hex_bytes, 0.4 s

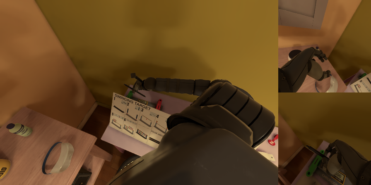R -44 634 473, -55 83 -9, 12 19 98, 0, tips 17 35 106, 19 55 108, 6 45 63, -10 43 56, -22 42 51. L -497 433 3, 48 58 66, 82 -1 -58, 38, tips 15 -20 124, 24 -73 126, 6 -73 125, -10 -40 66, -21 -39 59. Base. Head -40 54. Camera 775, 0 81 58, 100 0 0

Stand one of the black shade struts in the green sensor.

98168D7F29E2AD96CCFE68008008008008008008008008008008008008008008008008008008008008009AF800800800800800800800800800800800800800800800800800800800800
